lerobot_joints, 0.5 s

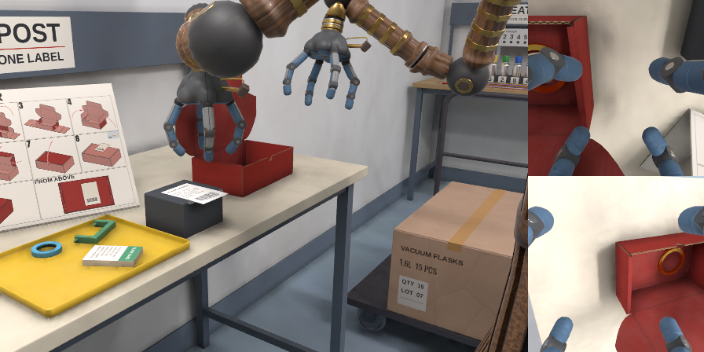R joints 65 27 -71 120 52 -116 -11, 547 -204 1059, 0 34 -94, 71 66 24, 159, tips 0 -89 179, 89 0 179, 0 89 179, -89 0 179. L joints 44 52 -88 98 52 -96 6, 657 156 972, 1 0 -100, -71 70 -1, 93, tips 0 57 179, 57 0 178, 0 -56 179, -57 0 179. Torso joints 532. Base. Camera -103 1083 1264, 52 -80 -29, -84 -54 0
{"right_j1.pos": 65.4, "right_j2.pos": 27.0, "right_j3.pos": -70.9, "right_j4.pos": 120.2, "right_j5.pos": 52.2, "right_j6.pos": -115.6, "right_j7.pos": -11.5, "right_grip.pos": 81, "right_thumb_x.pos": 0.0, "right_thumb_y.pos": -89.2, "right_thumb_z.pos": 179.2, "right_index_x.pos": 89.0, "right_index_y.pos": 0.0, "right_index_z.pos": 179.3, "right_middle_x.pos": 0.1, "right_middle_y.pos": 89.2, "right_middle_z.pos": 179.4, "right_ring_x.pos": -88.9, "right_ring_y.pos": 0.2, "right_ring_z.pos": 179.4, "left_j1.pos": 43.9, "left_j2.pos": 52.0, "left_j3.pos": -87.7, "left_j4.pos": 97.8, "left_j5.pos": 51.9, "left_j6.pos": -96.0, "left_j7.pos": 6.2, "left_grip.pos": 48, "left_thumb_x.pos": 0.0, "left_thumb_y.pos": 56.6, "left_thumb_z.pos": 178.8, "left_index_x.pos": 57.2, "left_index_y.pos": 0.2, "left_index_z.pos": 178.5, "left_middle_x.pos": 0.1, "left_middle_y.pos": -56.0, "left_middle_z.pos": 179.1, "left_ring_x.pos": -56.8, "left_ring_y.pos": 0.0, "left_ring_z.pos": 178.6, "t1.pos": 532.2, "forward.pos": 0.0, "left.pos": 0.0, "turn_left.pos": 0.0}

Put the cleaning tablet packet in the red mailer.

{"right_j1.pos": 65.4, "right_j2.pos": 27.1, "right_j3.pos": -70.9, "right_j4.pos": 120.2, "right_j5.pos": 52.2, "right_j6.pos": -115.6, "right_j7.pos": -11.4, "right_grip.pos": 81, "right_thumb_x.pos": 0.0, "right_thumb_y.pos": -89.3, "right_thumb_z.pos": 179.2, "right_index_x.pos": 89.4, "right_index_y.pos": 0.0, "right_index_z.pos": 179.2, "right_middle_x.pos": 0.1, "right_middle_y.pos": 89.6, "right_middle_z.pos": 179.4, "right_ring_x.pos": -89.3, "right_ring_y.pos": 0.2, "right_ring_z.pos": 179.3, "left_j1.pos": 58.3, "left_j2.pos": 52.1, "left_j3.pos": -90.6, "left_j4.pos": 100.9, "left_j5.pos": 52.1, "left_j6.pos": -96.0, "left_j7.pos": 0.5, "left_grip.pos": 48, "left_thumb_x.pos": 0.0, "left_thumb_y.pos": 56.4, "left_thumb_z.pos": 179.1, "left_index_x.pos": 57.8, "left_index_y.pos": 0.5, "left_index_z.pos": 178.6, "left_middle_x.pos": 0.1, "left_middle_y.pos": -56.4, "left_middle_z.pos": 179.2, "left_ring_x.pos": -56.6, "left_ring_y.pos": -0.1, "left_ring_z.pos": 178.7, "t1.pos": 532.2, "forward.pos": 0.1, "left.pos": 0.0, "turn_left.pos": 0.0}
